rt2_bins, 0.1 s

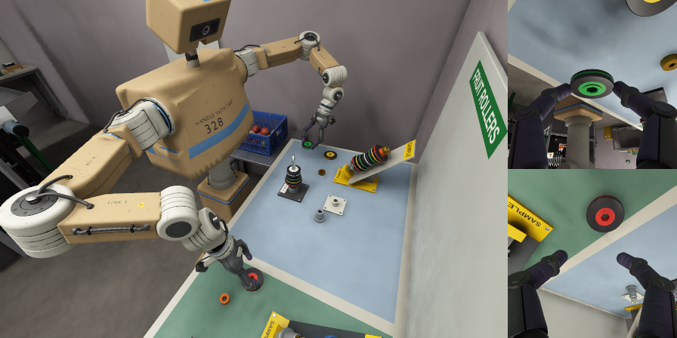R 378 -340 106, 24 24 -94, -71 70 0, 61, tips 0 -39 146, 0 38 147. L 298 306 74, -27 -42 -87, 84 -55 0, 49, tips 0 33 146, 0 -33 147. Base. Camera 587 -558 704, -44 62 -65, 86 50 -11

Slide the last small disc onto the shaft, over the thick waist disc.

0 128 128 128 128 128 128 131 128 128 128 128 128 128 130 117 146 128 127 133 186 128 128 128 128 128 128 128 128 128
